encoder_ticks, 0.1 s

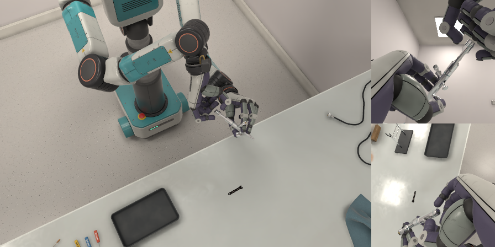R joints 85 10 -51 83 42 -109 163, 663 9 1132, 63 52 -57, 4 -76 -65, 9, tips 18 28 104, 18 68 105, 6 36 87, -8 32 78, -18 33 70. L joints 32 -6 -10 93 -41 -9 76, 711 51 1080, 89 -45 -12, -34 -46 -82, 21, tips 15 -29 122, 24 -65 122, 6 -66 123, -8 -29 64, -17 -31 56. Torso joints 367. Camera 1019 -266 1928, -42 20 -89, 45 89 -1
3018,2159,1469,2987,2522,805,3897,9,18,28,104,18,68,105,6,36,87,-8,32,78,-18,33,70,2408,1984,1931,3106,1581,1940,2907,21,15,-29,122,24,-65,122,6,-66,123,-8,-29,64,-17,-31,56,367

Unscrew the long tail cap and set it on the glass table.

3019,2152,1477,2973,2528,799,3907,9,18,28,104,17,69,105,6,36,87,-8,32,78,-18,33,71,2409,1984,1931,3106,1581,1940,2908,7,18,-52,113,22,-56,120,6,-54,119,-8,-29,63,-16,-31,57,367
